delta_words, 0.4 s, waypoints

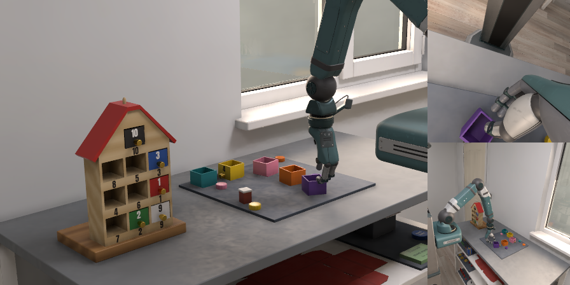R 267 561 1759, -12 80 59, 16 60 -78, 19, tips 15 29 125, 21 64 125, 4 64 125. Base. Camera 638, -1 26 97, 100 3 0

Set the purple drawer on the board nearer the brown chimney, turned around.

R left 5 down 33 away 6 tipaway 0 close 1t500500500i500500500m500500500 B500500500
